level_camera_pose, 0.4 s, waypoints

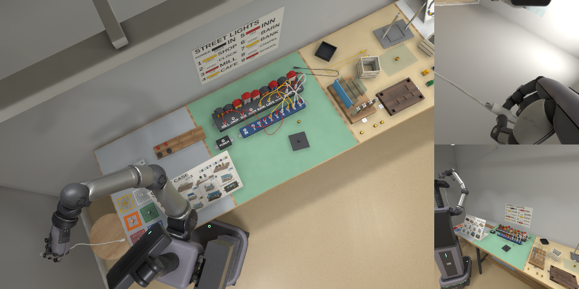R -567 896 -54, -84 42 -34, 38 0 -93, 2, tips 14 28 90, 16 46 91, 5 38 53, -8 36 47. Base. Camera 1687, -9 96 27, 100 9 0
R358724236416542466538500407002t500500500i500500500m500500500r500500500 B500500500

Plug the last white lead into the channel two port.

R358724237416542466538500407000t501510495i502490494
